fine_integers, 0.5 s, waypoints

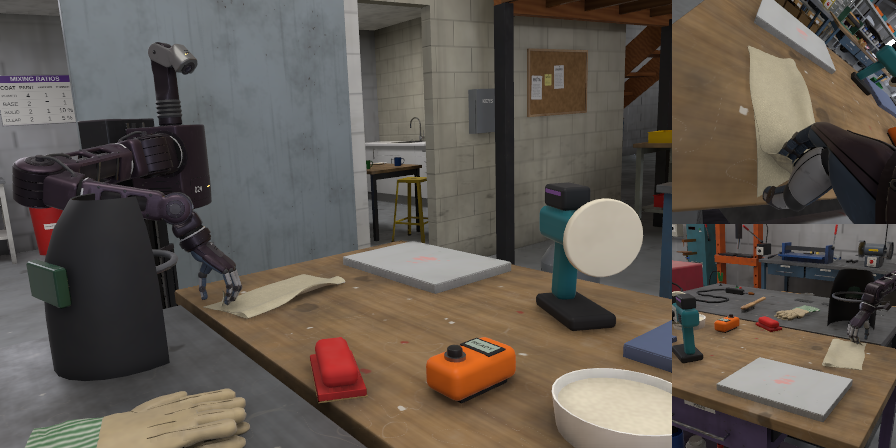R 303 -367 23, -20 -5 -98, 95 23 -21, 37, tips 13 14 105, 18 64 105, 3 64 105, -10 65 102, -23 65 92. Camera 785 -1381 363, -21 96 -18, 98 20 -6
30264,-36711,2349,-18549,-23643,2477,3653,1287,1449,10467,1752,6374,10522,335,6351,10483,-1018,6454,10194,-2343,6534,9170

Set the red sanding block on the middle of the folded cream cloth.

28888,-37260,6685,-20173,-22049,2294,3613,1293,1459,10469,1781,6406,10552,334,6358,10479,-1015,6461,10190,-2334,6541,9167
